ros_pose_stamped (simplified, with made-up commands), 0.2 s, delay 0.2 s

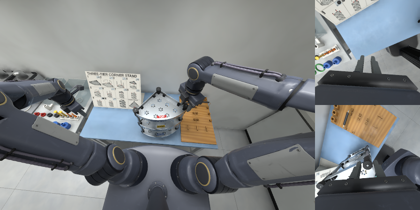R 344 -115 334, 0 0 -100, -84 -54 0, 37. L 309 476 231, 0 0 -100, -50 -86 0, 20. Base. Camera 42 7 785, 55 4 -83, 8 -100 0
right_pose: {position: {x: 0.3439, y: -0.1151, z: 0.3341}, orientation: {x: 0.878, y: -0.478, z: 0.000, w: 0.003}}
right_gripper: {position: 0.0372}
left_pose: {position: {x: 0.3094, y: 0.4760, z: 0.2311}, orientation: {x: -0.965, y: 0.261, z: 0.000, w: 0.001}}
left_gripper: {position: 0.0196}
base: {forward: 0.0000, left: 0.0000, turn_left: 0.000}

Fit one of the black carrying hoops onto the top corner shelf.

right_pose: {position: {x: 0.3566, y: -0.1203, z: 0.3831}, orientation: {x: 0.913, y: -0.407, z: 0.001, w: 0.002}}
right_gripper: {position: 0.0378}
left_pose: {position: {x: 0.3092, y: 0.4760, z: 0.2309}, orientation: {x: -0.965, y: 0.262, z: -0.001, w: 0.001}}
base: {forward: 0.0000, left: -0.0001, turn_left: 0.000}
